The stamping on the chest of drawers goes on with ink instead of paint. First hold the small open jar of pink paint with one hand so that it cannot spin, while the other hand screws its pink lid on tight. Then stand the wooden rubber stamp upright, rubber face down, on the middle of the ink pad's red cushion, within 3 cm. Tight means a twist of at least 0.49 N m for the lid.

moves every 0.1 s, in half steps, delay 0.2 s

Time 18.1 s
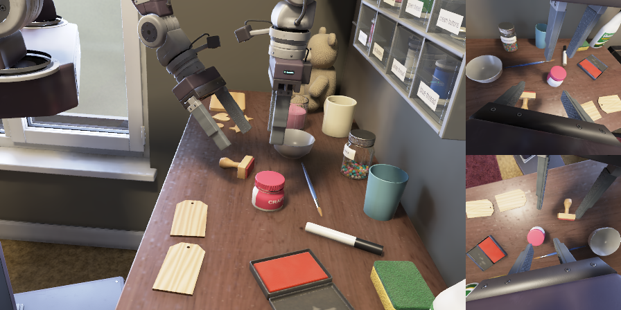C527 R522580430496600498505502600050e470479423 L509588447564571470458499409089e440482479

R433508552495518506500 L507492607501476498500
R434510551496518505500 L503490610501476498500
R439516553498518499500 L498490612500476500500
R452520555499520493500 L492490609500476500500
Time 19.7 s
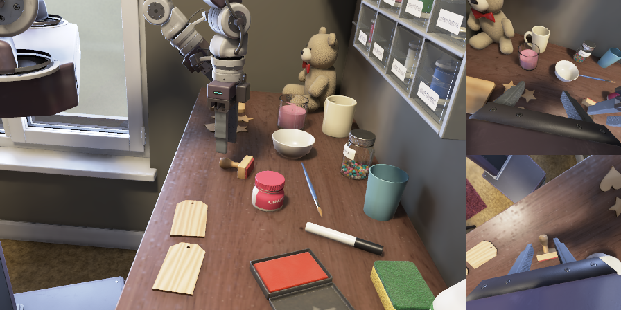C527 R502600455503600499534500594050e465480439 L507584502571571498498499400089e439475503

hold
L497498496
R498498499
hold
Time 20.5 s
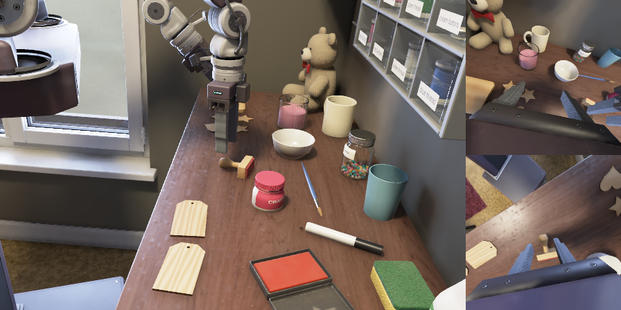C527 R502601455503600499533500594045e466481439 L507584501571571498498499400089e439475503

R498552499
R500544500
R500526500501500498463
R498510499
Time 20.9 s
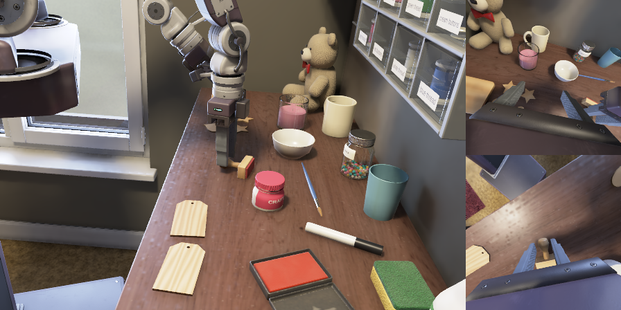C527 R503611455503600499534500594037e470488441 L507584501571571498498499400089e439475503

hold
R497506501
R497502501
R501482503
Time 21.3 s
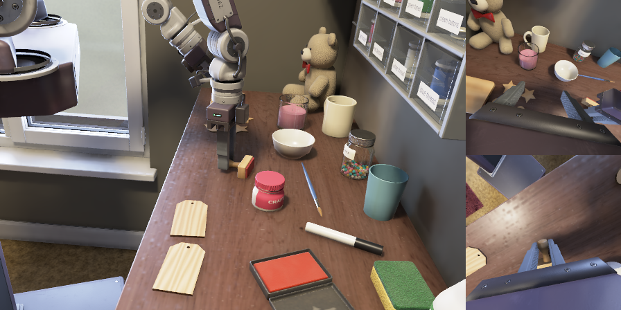C527 R503611455504600499534500594025e470489441 L506584501571571498498499400089e439475503

R505456504
R502422501
R488408492499498502500
R454440462488492516500
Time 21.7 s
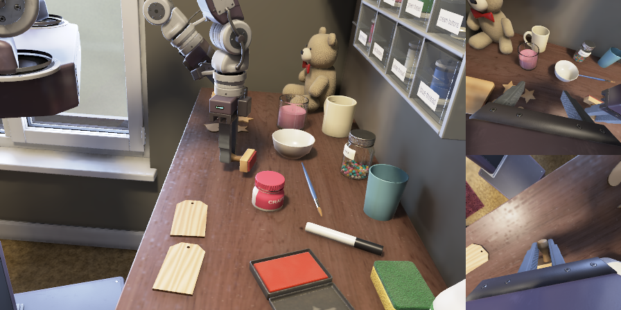C527 R504603455504600499533499594025e467482440 L507584502571571498498499400089e439475503

R424480431476484531500
R424498409470476535500
R435496394467468533500
R451488384463464531500
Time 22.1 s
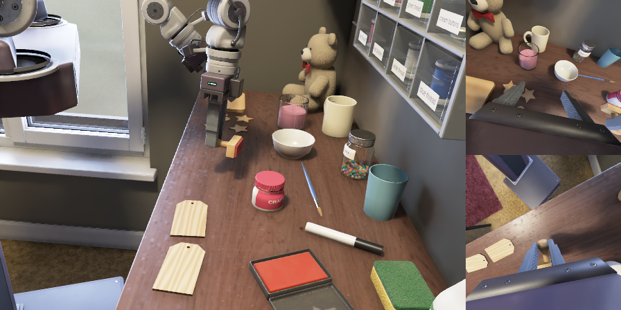C527 R491595443488598486522517596025e464477437 L507584501571571498498499400089e439475503

R464482379462462529500
R476474378460460528500
R487468379460460528500
R499462380461460526500
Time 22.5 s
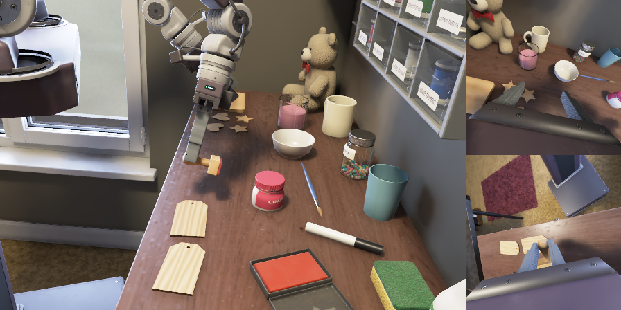C527 R484592418476587456489542590025e467479435 L507584501571571498498499400089e439475503

R510456381461458526500
R522450384459456527500
R533446389459454527500
R543442396458454529500
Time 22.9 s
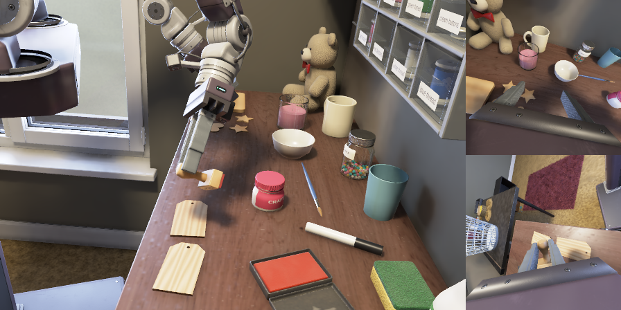C527 R486583393479566428455559568025e470483432 L507584501571571498498499400089e439475503

R552440405456452528500
R564440415456452528500
R573440426456450528500
R578446442456450528500
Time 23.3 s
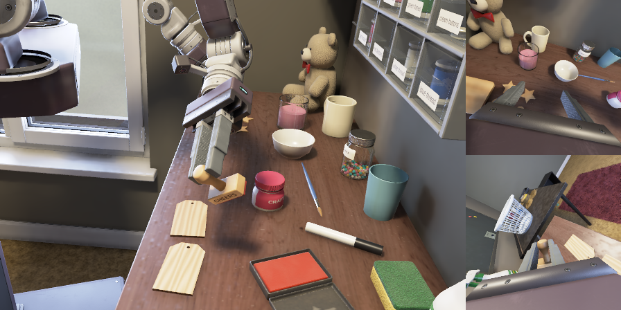C527 R497571372496539408426561529025e474487429 L507584501571571498498499400089e439475503

R582452457456448528500
R587464475456448528500
R587476488458448529500
R584496505460446528500
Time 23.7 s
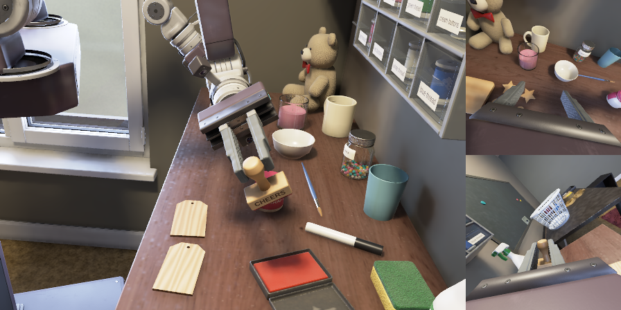C527 R515561362525511404413545482025e478494425 L507584501571571498498499400089e439475503

R576518518464446529500
R554552530469448532500
R530584534476454533500
R501602525484470528500
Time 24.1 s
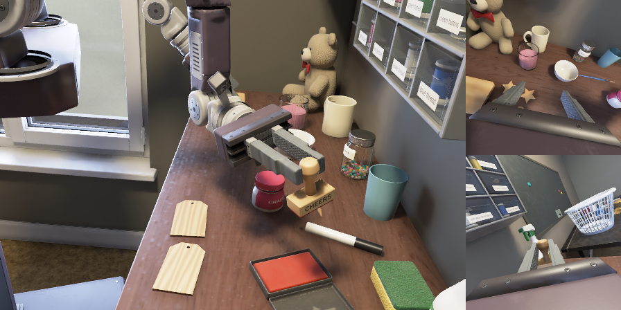C527 R531565365558496419420517442025e482505420 L507584501571571498498499400089e439475503

R482606514493484523500
R484588506
R495562502
R499532502500500500500
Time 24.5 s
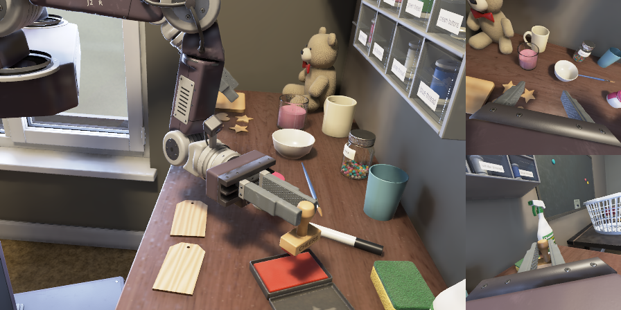C527 R530586368570500428428500430025e484522417 L507584501571571498498499400089e439475503

hold
hold
hold
hold
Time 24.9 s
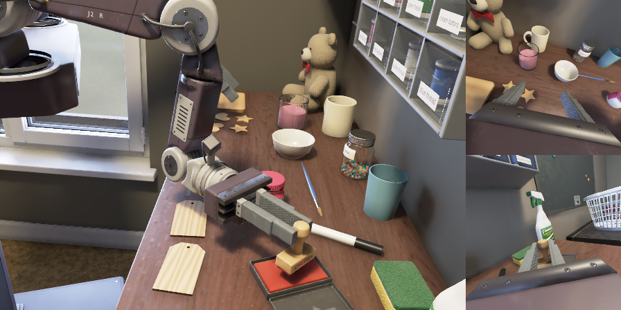C527 R530591368570501428428500430025e484527418 L507584501571571498498499400089e439475503

hold
R499498502
hold
hold
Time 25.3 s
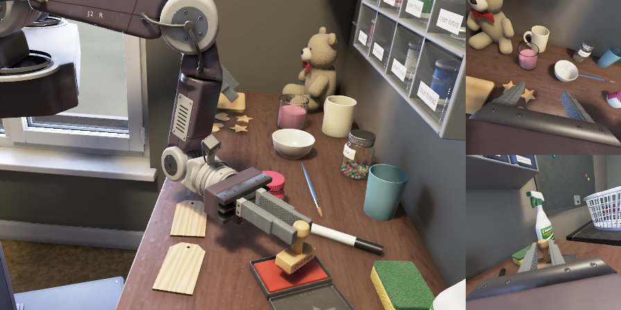C527 R530591369570501428428500430025e484527418 L507584501571571498498499400089e439475503

hold
R494510504
R493520506
R493522506
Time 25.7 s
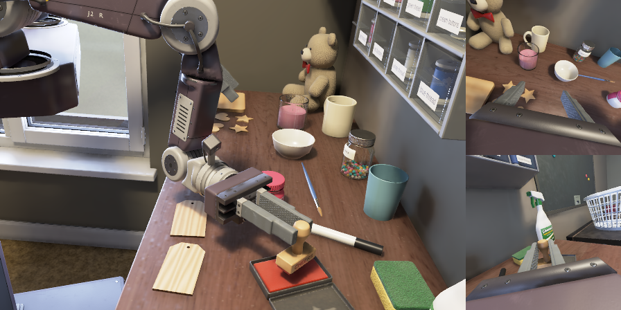C527 R530592369570501428428500430025e484528418 L507584501571571498498499400089e439475503

R495518506
R496508505
hold
R497500501
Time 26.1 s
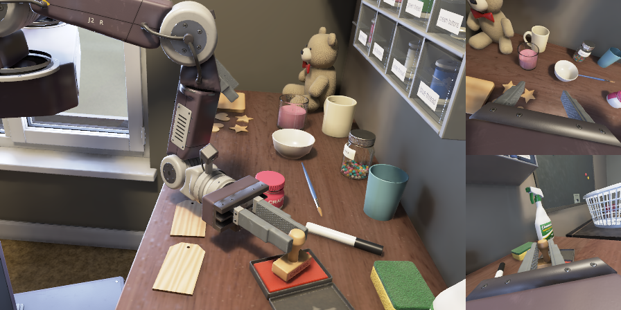C527 R529596370570500428428500430025e483532419 L507584501571571498498499400089e439475503

hold
R498500499500500500535
hold
hold
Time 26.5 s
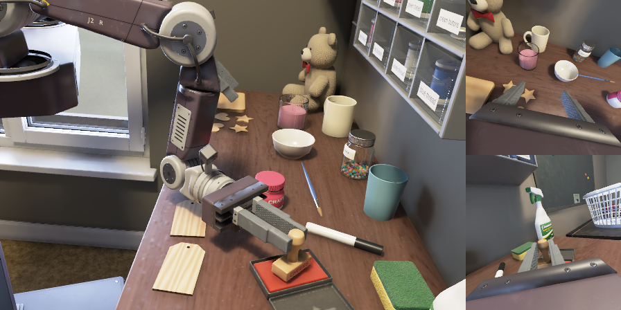C527 R529596370570500428428500430034e483532419 L507584501571571498498499400089e439475503

L497498501
R496494505
R487488514
R473476525
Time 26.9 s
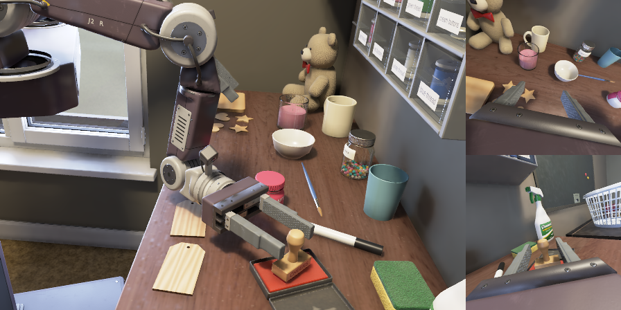C527 R529596370570500428428500430060e483532419 L507584501571571498498499400089e439475503

R455458538
R442444548500500500500
R446448539
R462460524
